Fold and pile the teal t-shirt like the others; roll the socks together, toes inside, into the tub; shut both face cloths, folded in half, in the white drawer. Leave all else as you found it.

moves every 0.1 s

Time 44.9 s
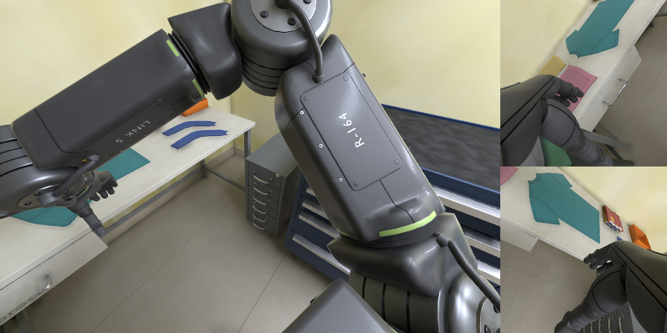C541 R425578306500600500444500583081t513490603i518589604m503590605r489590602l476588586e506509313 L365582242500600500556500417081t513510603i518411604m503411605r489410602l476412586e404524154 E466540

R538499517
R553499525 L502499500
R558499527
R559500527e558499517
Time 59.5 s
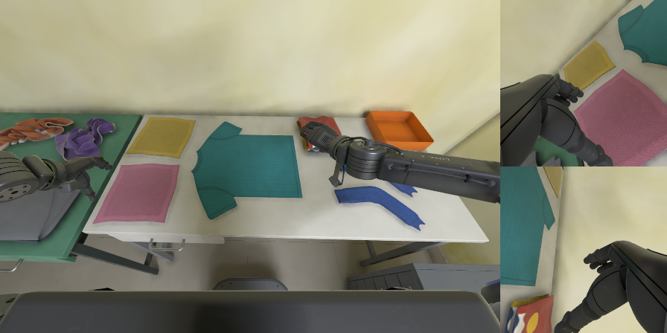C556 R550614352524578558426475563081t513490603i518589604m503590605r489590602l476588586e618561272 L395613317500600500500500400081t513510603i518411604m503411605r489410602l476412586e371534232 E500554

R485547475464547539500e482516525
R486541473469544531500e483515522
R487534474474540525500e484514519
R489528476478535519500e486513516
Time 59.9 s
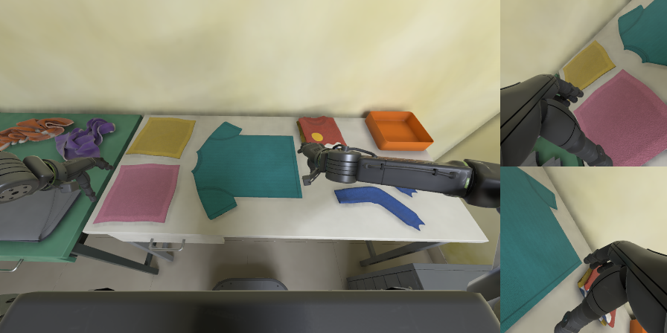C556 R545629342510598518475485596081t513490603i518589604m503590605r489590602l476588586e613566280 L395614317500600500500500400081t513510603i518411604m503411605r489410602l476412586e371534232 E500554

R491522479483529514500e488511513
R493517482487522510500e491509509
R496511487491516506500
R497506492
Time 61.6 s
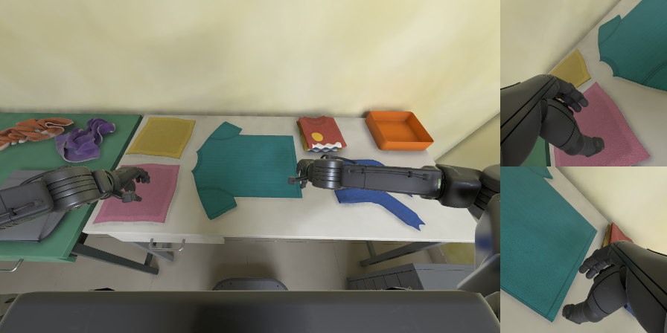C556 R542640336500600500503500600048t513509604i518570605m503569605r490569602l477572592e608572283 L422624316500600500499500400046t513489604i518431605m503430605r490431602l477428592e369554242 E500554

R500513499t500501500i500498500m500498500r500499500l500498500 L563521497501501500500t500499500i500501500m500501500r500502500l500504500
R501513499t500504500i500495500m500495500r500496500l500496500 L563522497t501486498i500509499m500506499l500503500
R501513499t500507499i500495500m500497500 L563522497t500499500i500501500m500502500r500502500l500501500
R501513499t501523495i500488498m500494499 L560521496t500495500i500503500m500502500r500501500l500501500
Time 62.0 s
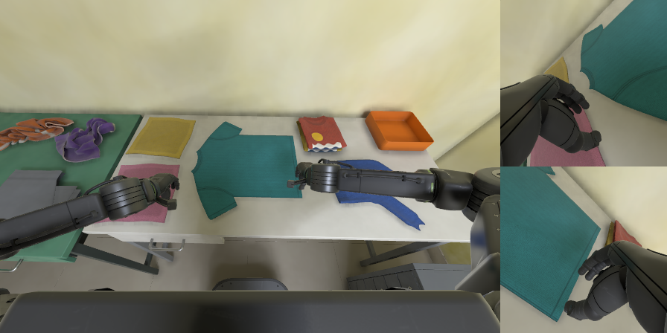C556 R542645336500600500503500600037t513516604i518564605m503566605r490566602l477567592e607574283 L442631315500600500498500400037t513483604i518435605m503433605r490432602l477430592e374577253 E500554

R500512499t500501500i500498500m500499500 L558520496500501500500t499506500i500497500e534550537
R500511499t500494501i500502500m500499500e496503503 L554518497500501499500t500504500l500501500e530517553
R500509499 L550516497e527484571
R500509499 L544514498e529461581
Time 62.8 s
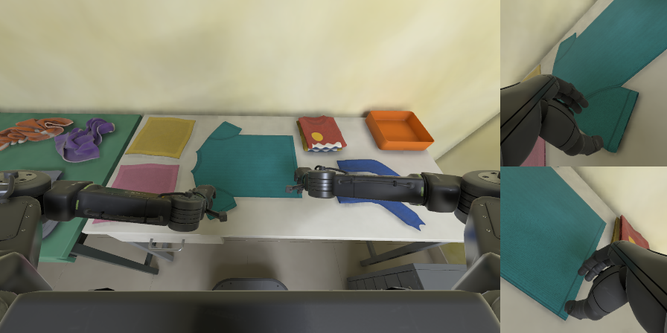C556 R542652335500600500503500600038t513514605i518564605m503564605r490565602l477567592e605577284 L466647314500600500498500400042t513488604i518433605m503433605r490433602l477431592e392579286 E500554

R499510498 L499537498
hold
R500503499 L500510499
hold
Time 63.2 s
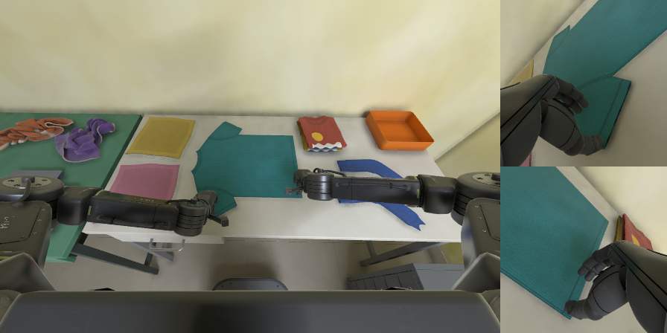C556 R542654335500600500503500600038t513514605i518564605m503564605r490565602l477567592e605579284 L466654314500600500498500400042t513488604i518433605m503433605r490433602l477431592e395583286 E500554

R500500499
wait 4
L499499498
hold
hold
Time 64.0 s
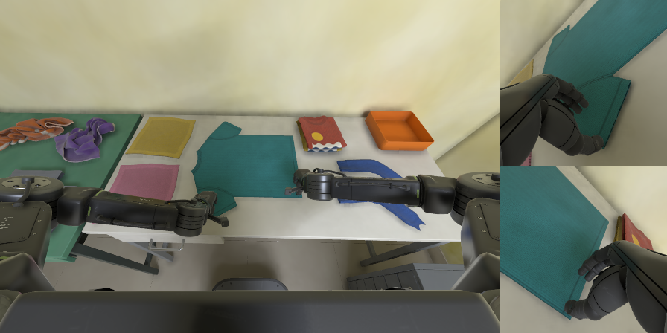C556 R542654335500600500503500600038t513514605i518564605m503564605r490565602l477567592e605579284 L466654314500600500498500400042t513488604i518433605m503433605r490433602l477431592e394583286 E500554

L500499499
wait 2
R500504500 L500504500
R500509500 L499509501
R500513500 L498513502
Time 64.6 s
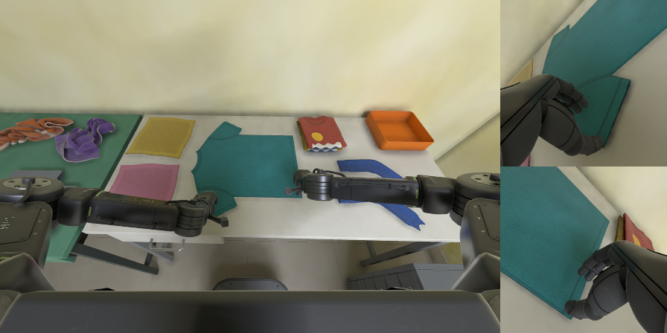C556 R542656336500600500503500600038t513514605i518564605m503564605r490565602l477567592e604579284 L466655314500600500497500400042t513488604i518433605m503433605r490433602l477431592e395583286 E500554

R500514501 L497515502
R500514501 L498515502
R500514501 L498514502
R499510500 L499509502
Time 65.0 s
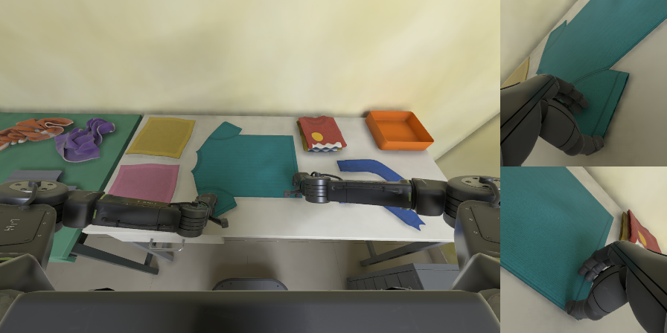C556 R542660336500600500503500600038t513514605i518564605m503564605r490565602l477567592e603582284 L465660315500600500498500400042t513488604i518433605m503433605r490433602l477431592e395585285 E500554

L499505500
R500501499
hold
hold
R500501500t500506500i500496500m500496500r500495500l500494500 L500500501t500495500i500505500m500505500r500505500l500505500
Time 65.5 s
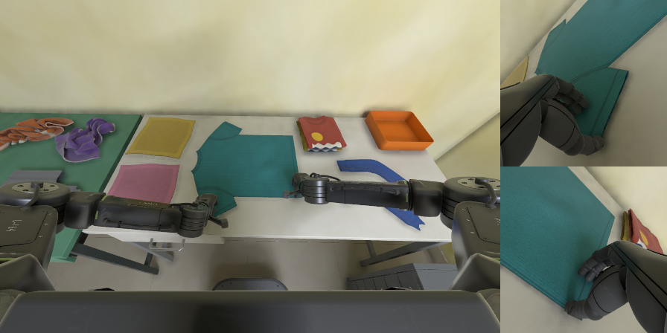C556 R542662337500600500503500600037t513514605i517564605m503564605r490565602l477567592e602583284 L465662316500600500497500400043t513488604i518433605m503433605r490433602l477431592e395586285 E500554

R500501501 L500500502
R500501502i500495500m500496500r500495500 L500500503r500505500
R500501502t500505500i500496500m500496500r500495500l500495500 L500500503t500496500i500504500m500505500r500505500l500505500
R501501502t500505500i500496501m500496501r500495500l500495500 L500500503t500496500i500504500m500505500r500505500l500505500
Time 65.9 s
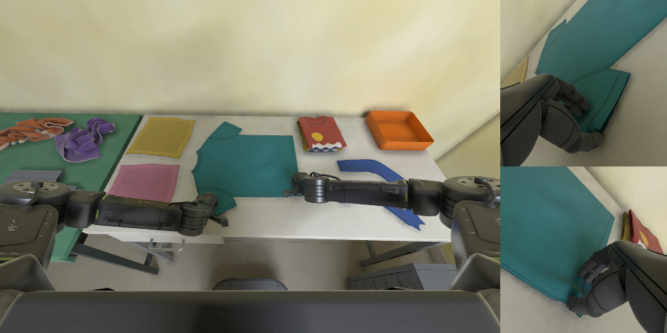C556 R542661337500600500503500600027t513520605i517560605m503560605r490559602l477561592e602582285 L465662317500600500498500400033t513483604i518438605m503438605r490438602l477437592e396586285 E500554

R501501502t500505500i500496501m500496501r500495500l500495500 L500500503i500504500r500505500l500505500
R501501502t500505500i500495500m500496500r500495500l500495500 L500500503t500496500i500504500m500505500r500505500l500505500
R500502502t500505500i500493500m500495500r500495500l500495500 L500500503t500496500i500504500m500505500r500505500l500505500
R500502502t500505500i500493500m500495500r500495500l500495500 L500500503i500504500r500505500l500505500
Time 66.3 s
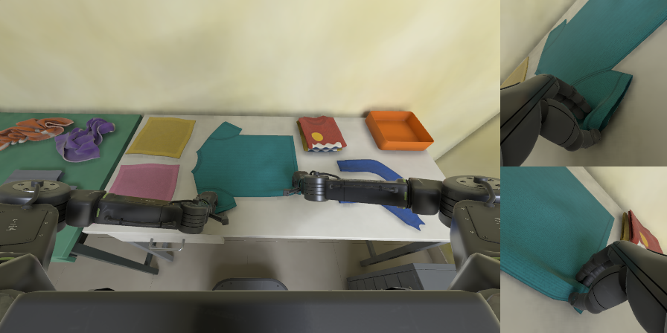C556 R542661339500600500503500600017t513525605i517555606m503555605r490553602l477554592e602582285 L465662318500600500498500400024t513479604i518443605m504444605r490445602l476443592e396586286 E500554

R500501502t500505500i500494500m500495500r500495500l500495500 L500500503t500496500i500504500m500505500r500505500l500506500
R500502502t500506500i500493500m500495500r500495500l500495500 L500500503t500496500i500504500m500505500r500505500l500506500
R500502502t500506500i500492499m500495500r500494500l500495500 L500500503t500496500i500504500r500505500l500506500e502497504
Rt500506499i500492499m500495500r500494500l500495500 Lt500496500i500504500m500505500r500505500l501506500
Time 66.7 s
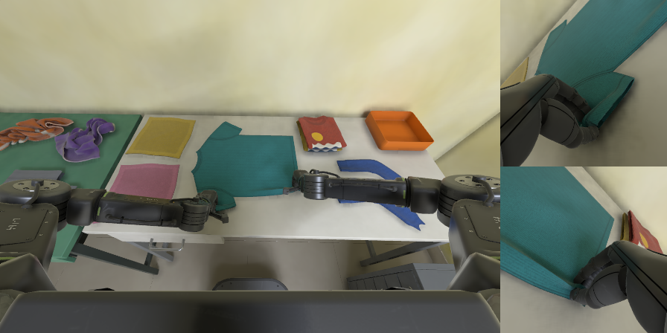C556 R542661340500600500503500600006t513530605i517548606m503549605r490547602l476548592e602582286 L465662319500600500497500400014t513475604i518448605m504449605r490451602l476450592e396585286 E500554

Rt500507500i500492499m500495500r500494500l500495500 Lt499496500i500504500m500505500r500505500l501506500
Rt499508499i500493498m500495500r500494500l501495500 Lt499496500i500504500m500505500r500506500l501506500
Rt499507499i500493498m500494500r500495500l501495500 Lt500495500i500504500m500505500r500506500l500506500
Rt500503498i500496499m500494499 Lt500495500i500504500m500505500r500506500l500505500
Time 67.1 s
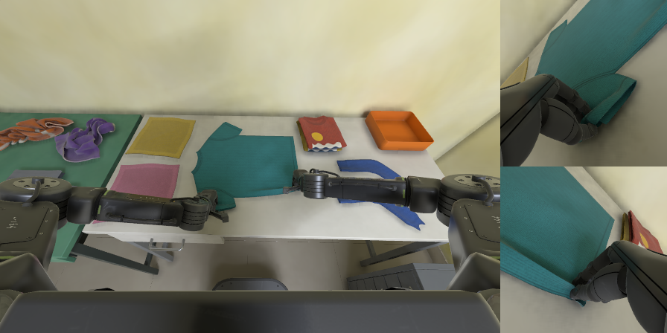C556 R542661340500600500503500600001t513531606i518544606m503545606r489540603l477542592e601582286 L465661320500600500497500400006t513471605i518452605m503454605r489457603l477457592e396585287 E500554

Lt500495500i500504500m500505500r500505500
R501502498t501522492i499488495m500495497 Lt500494500i500505500m500506500
Rt504537483i498481491m501492495 Lt500493500i500505500m500506500
Rt506546472i496476486m501489493 Lt500492499i500506499
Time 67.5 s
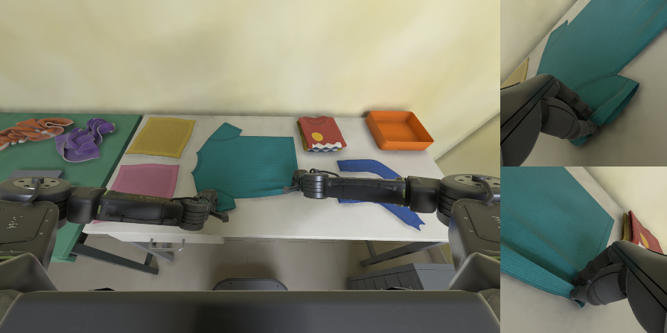C556 R542661340500600500503500600000t513531606i519543606m503543606r489539603l477540592e601582286 L465661320500600500497500400001t513470606i518455606m503458607r489462603l477460592e396585287 E500554

Lt500494498m500503498
Rt506544472i496474486 Lt502478492i499511496m501507496
Lt504463482i498518491m501511493
Lt506454472i497524487m502515492
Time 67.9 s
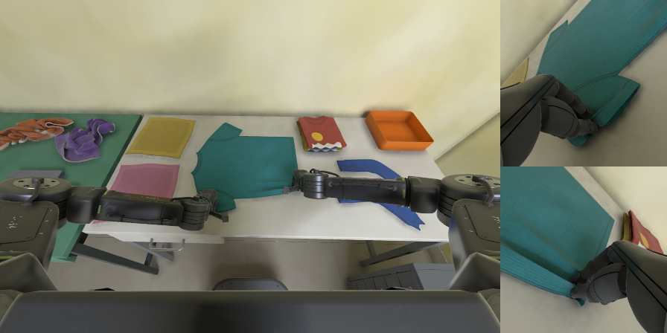C556 R542661340500600500503500600000t514533606i519544606m505543606r489538603l477540592e602582286 L465661320500600500498500400000t513469606i518457606m504458606r489462603l477460592e396585287 E500554

hold
hold
hold
L500500500
R500500500 L500496501
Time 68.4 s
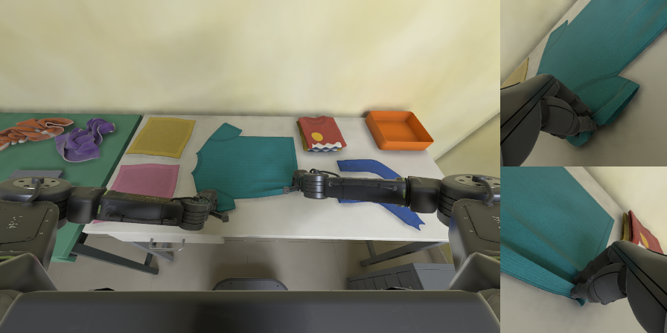C556 R542661340500600500503500600000t514533606i519544606m505543606r489538603l477540592e602582286 L465661320500600500497500400000t513466606i518455606m503459606r489462603l477460592e396585287 E500554

R500499501 L500490504
R501497501 L500484506
R501495502 L500479508
R500493502 L500477510
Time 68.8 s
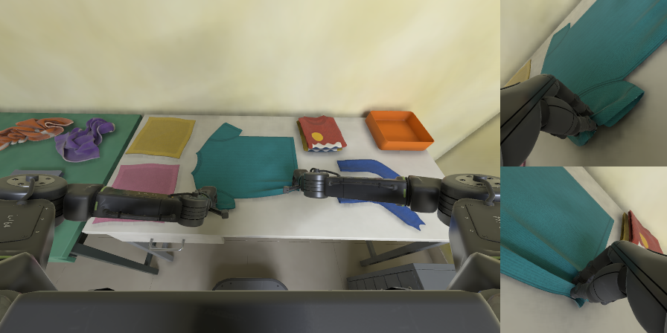C556 R542661340500600500503500600000t514533606i519544606m505543606r489538603l477540592e602582285 L465657321500600500498500400000t513466606i518455606m502459607r489462603l477460592e396583287 E500554

R500492502e499494504 L500475512
R500492502 L501474515
R500493503 L500474517
R500493504 L500475520e502483509
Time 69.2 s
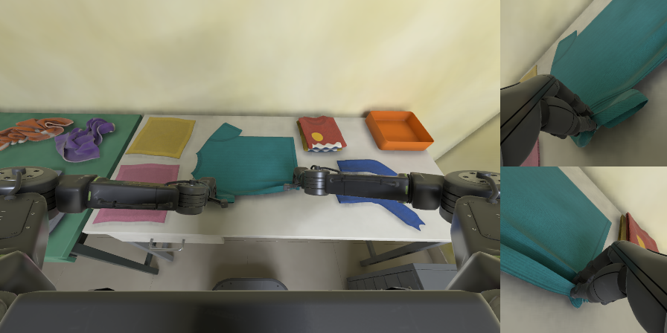C556 R542658341500600500503500600000t514533606i519544606m505543606r489538603l477540592e602580286 L466649326500600500497500400000t513466606i518455606m502459607r489462603l477460592e395578289 E500554

R500492505 L500475523
R500492505 L501476525
R500493506 L501478527
R500494507 L501480530
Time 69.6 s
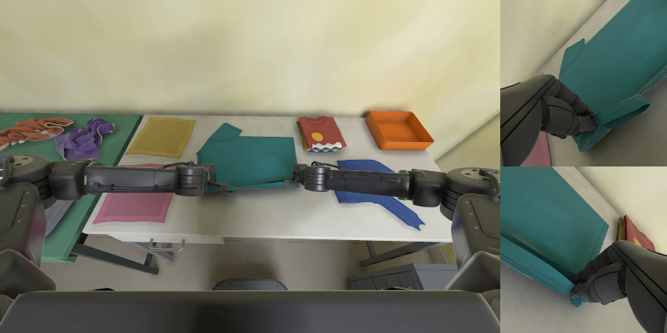C556 R542656343500600500503500600000t514533606i519544606m505543606r489538603l477540592e602579287 L466642334500600500497500400000t513466606i518455606m502459607r489462603l477460592e395573291 E500554

R500495507 L501483532
R500495507 L501487533
R500496507 L501491534e511491512
R500497507 L500495534
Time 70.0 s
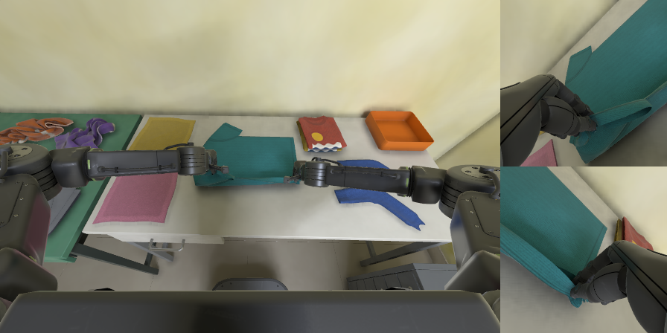C556 R542655346500600500503500600000t514533606i519544606m505543606r489538603l477540592e601578288 L466637345500600499497499400000t513466606i518455606m502459607r489462603l477460592e398570294 E500554

R500499507 L501499534501500500500
R501500508 L501503534
R501500508 L501507533
R500501507 L500511532
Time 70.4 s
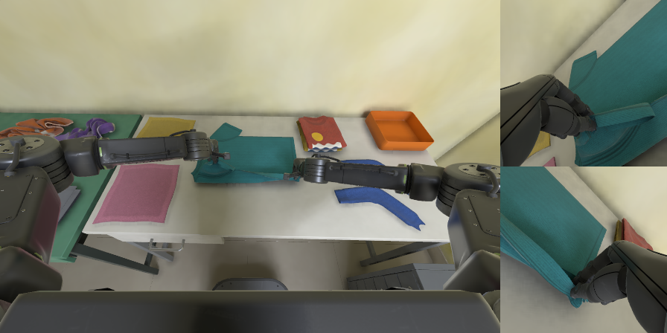C556 R542655348500600500503500600000t514533606i519544606m505543606r489538603l477540592e600578289 L466638357500600500497500400000t513466606i518455606m502459607r489462603l477460592e402569298 E500554

R500502506 L501514530
R500503506 L500517527
R500504505 L500519525e520509509
R500504505 L500521522e521510509
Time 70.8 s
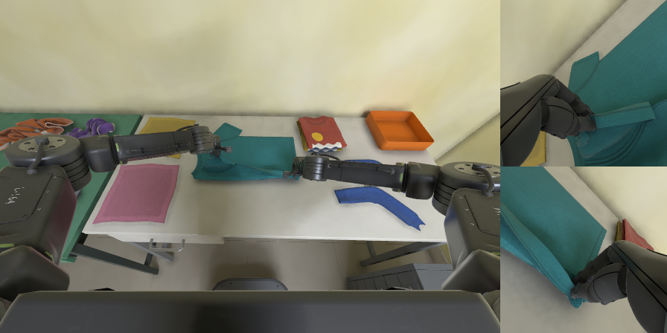C556 R542656351500600500503500600000t514533606i519544606m505543606r489538603l477540592e599579289 L467642365500600500497500400000t513466606i518455606m502459607r489462603l477460592e408572301 E500554

R500504504 L500522520e521510508
R500504503 L500522518
R500504502 L500522515
R500504502 L501521512
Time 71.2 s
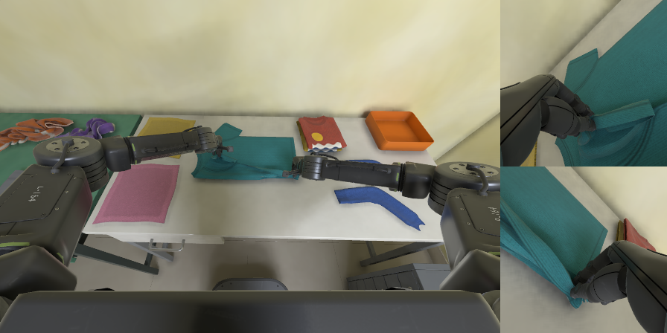C556 R542658352500600500503500600000t514533606i519544606m505543606r489538603l477540592e598579290 L467651373500600500497500400000t513466606i518455606m502459607r489462603l477460592e414576303 E500554

R500504502 L500520510
R500504502 L500518509
R500503501 L500516506
R500502500 L500510504
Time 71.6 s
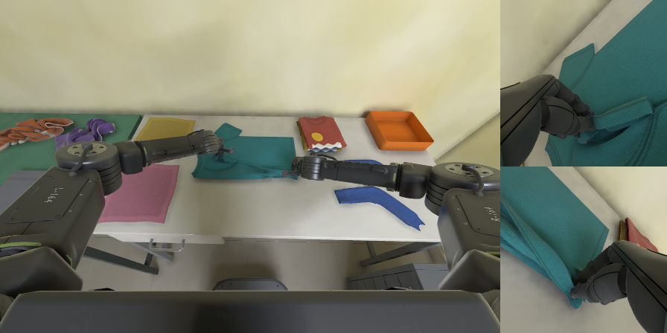C556 R542659353500600500503500600000t514533606i519544606m505543606r489538603l477540592e597580290 L467657376500600500497500400000t513466606i518455606m502459607r489462603l477460592e419580303 E500554

hold
hold
L499500499
hold
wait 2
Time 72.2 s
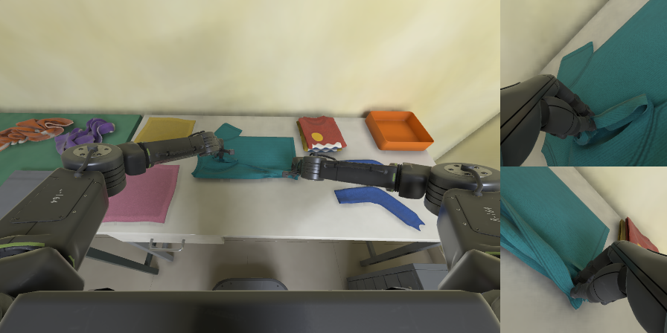C556 R542659353500600500503500600000t514533606i519544606m505543606r489538603l477540592e597580290 L467659377500600500497500400000t513466606i518455606m502459607r489462603l477460592e420581303 E500554

R500495498
R500490498
R500487497
R500486497
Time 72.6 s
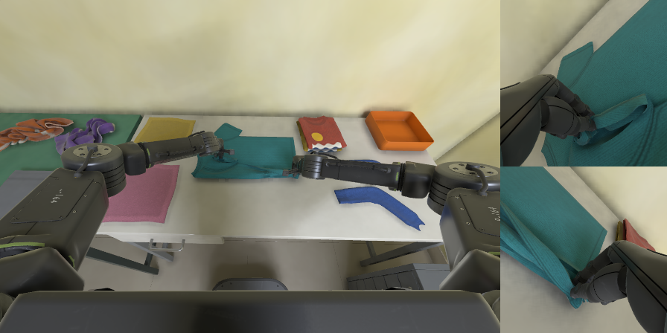C556 R542657353500600500503500600000t514533606i519545606m505543606r489538603l477540592e598579290 L467659377500600500497500400000t513466606i518455606m502459607r489462603l477460592e420581303 E500554

R501486497
R501485497e504490501
R501485497
R500486497
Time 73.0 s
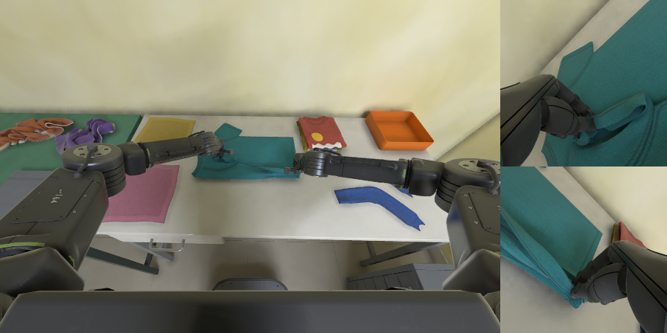C556 R543652352500600500503500600000t514533606i519545606m505543606r489538603l477540592e600577290 L467659377500600500498500400000t513466606i518455606m502459607r489462603l477460592e420581303 E500554

R500490498
hold
R500497499
hold
hold
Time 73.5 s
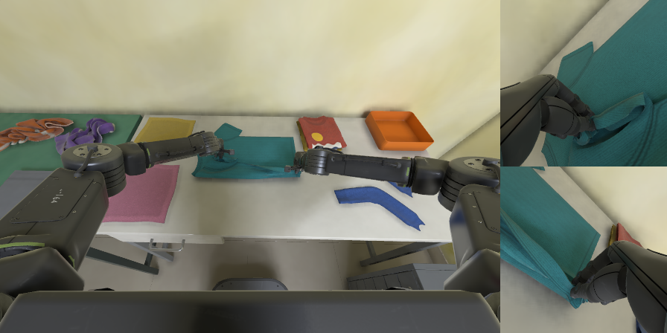C556 R543650352500600500503500600000t514533606i519545606m505543606r489538603l477540592e600575290 L467659377500600500497500400000t513466606i518455606m502459607r489462603l477460592e420581303 E500554

R500502495
R499505492
R499508489
R500509488
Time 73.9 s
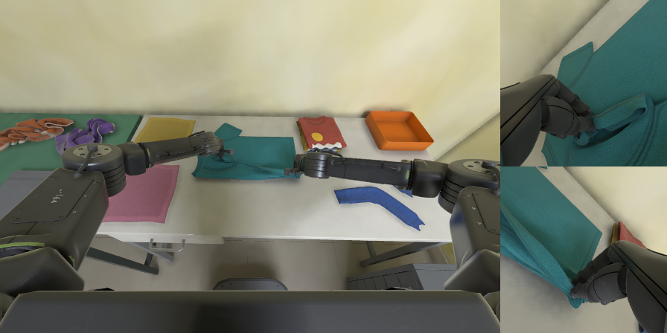C556 R543652350500600500503500600000t514533606i519545606m505543606r489538603l477540592e601576289 L467659377500600500497500400000t513466606i518455606m502459607r489462603l477460592e420581303 E500554

R500511488
R500513490
R499513495
R499511501
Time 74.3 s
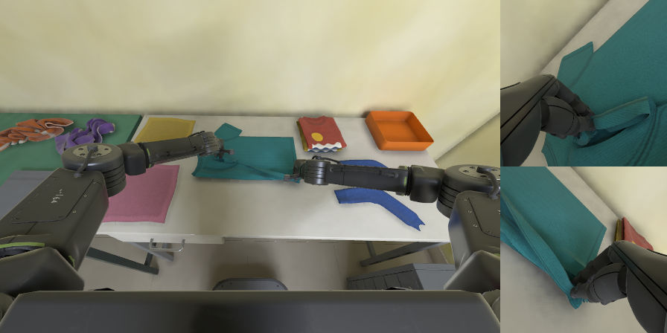C556 R543656347500600500503500600000t514533606i519545606m505543606r489538603l477540592e601579288 L467659377500600500498500400000t513466606i518455606m502459607r489462603l477460592e420581303 E500554

R500508506
R500505509
R500502507
hold
